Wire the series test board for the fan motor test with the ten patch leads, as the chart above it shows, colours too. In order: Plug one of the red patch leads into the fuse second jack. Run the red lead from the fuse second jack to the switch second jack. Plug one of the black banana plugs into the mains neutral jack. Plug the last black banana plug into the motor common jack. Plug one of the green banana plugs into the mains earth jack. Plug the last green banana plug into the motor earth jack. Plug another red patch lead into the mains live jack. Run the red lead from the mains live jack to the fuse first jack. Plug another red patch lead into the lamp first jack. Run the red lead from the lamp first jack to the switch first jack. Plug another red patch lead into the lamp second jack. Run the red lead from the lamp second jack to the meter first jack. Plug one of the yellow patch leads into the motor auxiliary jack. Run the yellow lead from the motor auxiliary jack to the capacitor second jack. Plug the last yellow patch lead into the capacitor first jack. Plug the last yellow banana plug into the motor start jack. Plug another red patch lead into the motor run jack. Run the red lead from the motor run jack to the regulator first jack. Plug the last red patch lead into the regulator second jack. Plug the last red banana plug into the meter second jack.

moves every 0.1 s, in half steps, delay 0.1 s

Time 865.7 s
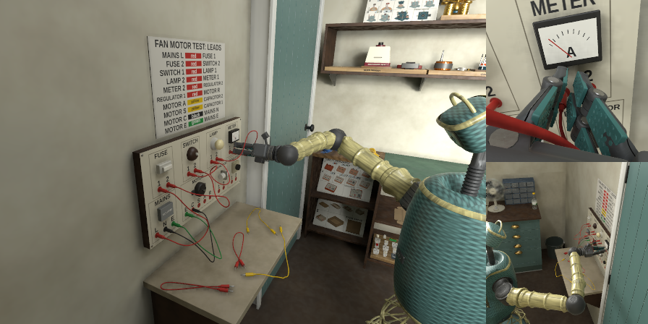C520 R497598558411505546543544579011e625602622

hold
R475504512
R485504508
R493504502500502503513
R494504500
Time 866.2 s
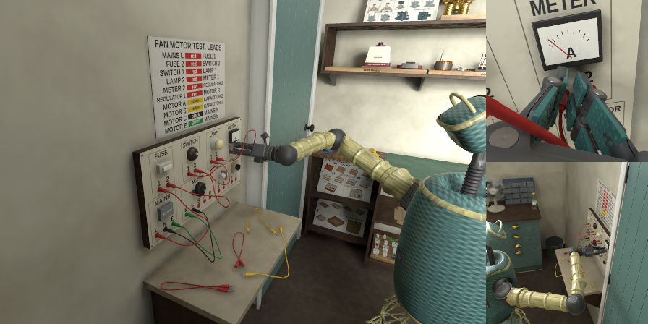C520 R497599558411504546543544579010e625602622

R494502500499500501500
hold
R496502502
hold
hold
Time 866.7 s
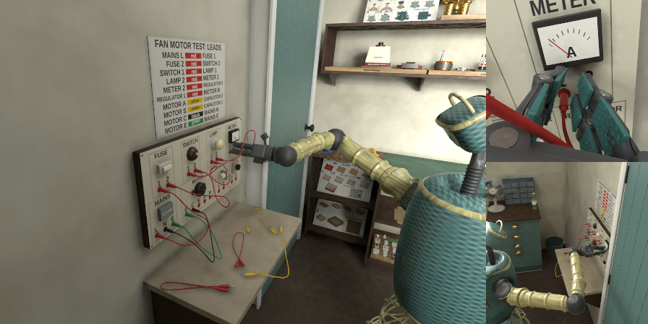C520 R496599558411503546543545578022e625602622

R508502494501496499500
R519502488501494499500
R520498491
hold
hold
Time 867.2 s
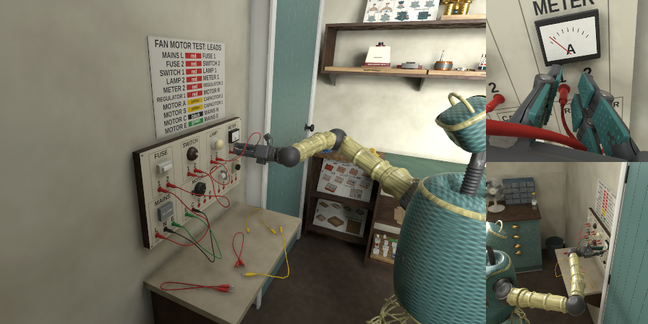C520 R499599557410503544541544580024e627602623

R499500499
hold
R500498497500498500476
Re500508503
hold
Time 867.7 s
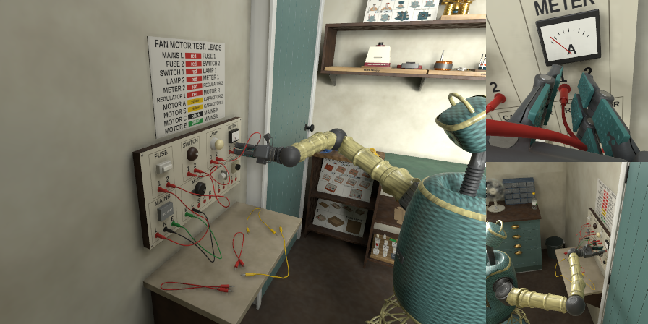C520 R499599557410504544541544580024e627602623

hold
hold
hold
R492500503
R482500508
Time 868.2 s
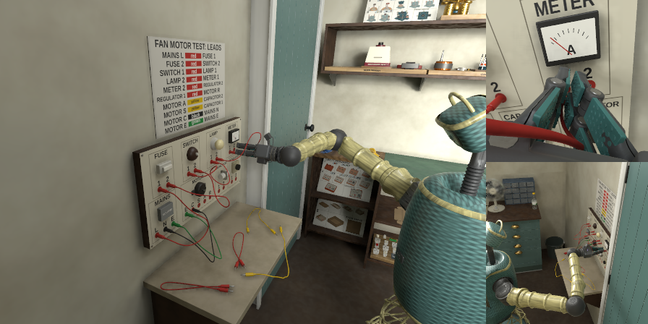C520 R500599557410504544541544580006e627603624

R475500512
R472502512
R471502514
R469502515
hold
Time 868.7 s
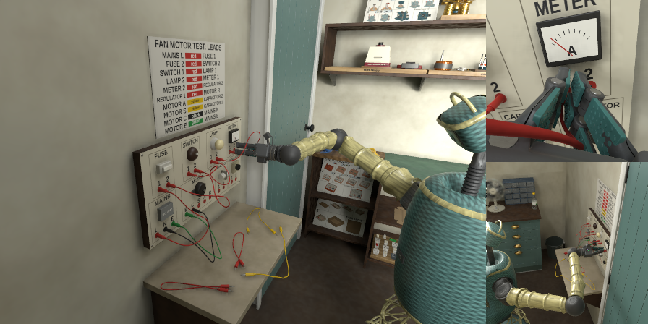C520 R499598557410506543541544580006e627602624

R471504514500502506500
R475504512
R480502509
R485502508502502504518
hold
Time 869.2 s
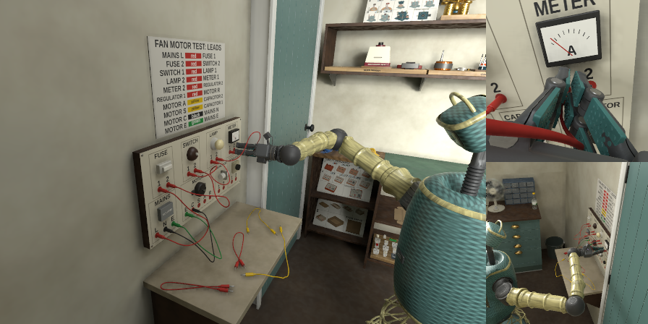C520 R499599557410505543540545580006e628602624

R483502506
hold
hold
hold
hold
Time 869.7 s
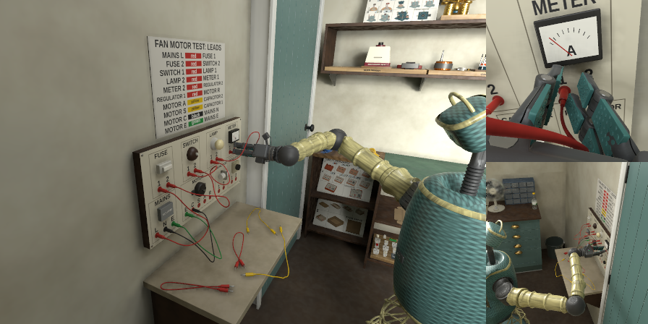C520 R498599557410504543541545580022e627602623

R510500493
R528500485e506504503
R547502476e510506507
R561506470500500500500e513500507
R564516467497498494500e517498508
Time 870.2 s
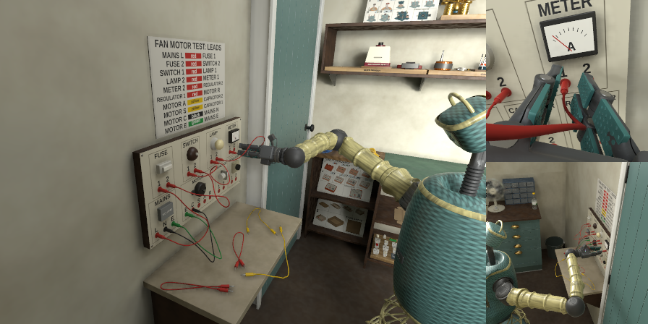C520 R505599554410504543540545580024e628603624

R561526467494494489500e520500508
R550532473492492485500e522500509
R538530480492492485500e517504508
R519520488495496490500
hold
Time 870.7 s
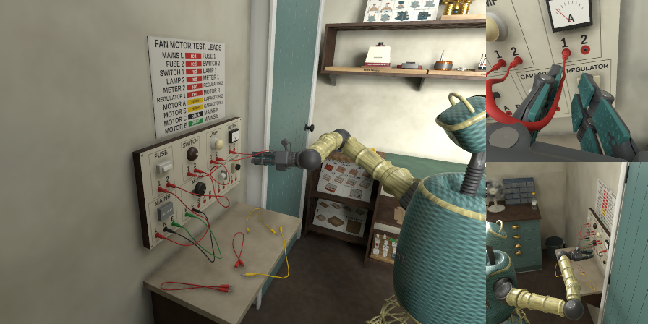C520 R518606547409515538540545580024e633603627

hold
hold
R497514497498498496500
R493532496496496493500
R489546495495494490500
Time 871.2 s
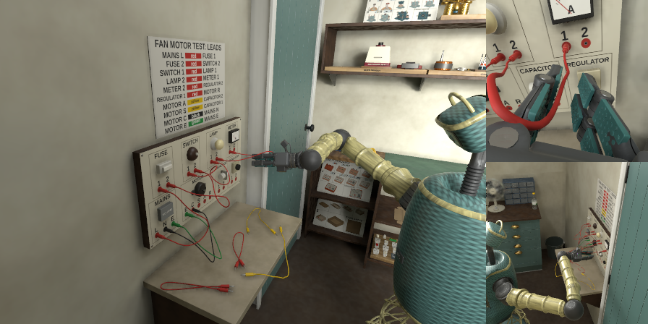C520 R518608546409517537541545580024e633604627

R487554493495492487500
R490560490494492486500e497520503
R493560490493492487500e500524506
R493548493494492489500e502518504
R496532496495496490500
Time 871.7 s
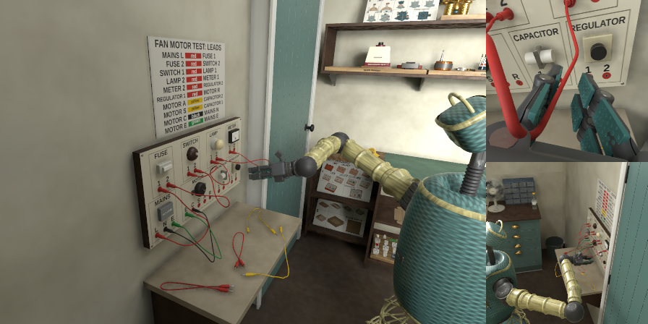C520 R515624544409530529540545580024e633608628

R498516496
hold
R500500500500498500500
hold
hold
